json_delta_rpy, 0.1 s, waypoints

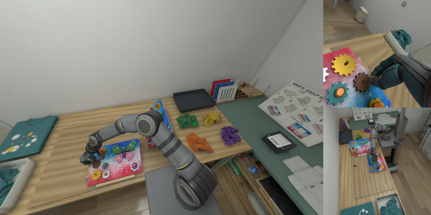R 320 482 71, 0 0 -100, -16 99 0, 8, tips 13 30 105, 17 48 105, 4 52 106. Base. Camera 18 139 748, 67 -17 -72, -25 -97 0

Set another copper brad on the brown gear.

{"arm": {"position": {"x": -7.7, "y": -10.1, "z": -3.6}, "rotation": {"roll": -0.1, "pitch": 0.0, "yaw": 2.9}, "grip": 0.00, "thumb": {"thumb_x": 0.5, "thumb_y": 9.0, "thumb_z": -2.5}, "index": {"index_x": 0.1, "index_y": -4.5, "index_z": -1.0}, "middle": {"middle_x": -0.1, "middle_y": -4.8, "middle_z": -2.2}}, "base": {"forward": 0.3, "left": 0.1, "turn_left": 0.0}}
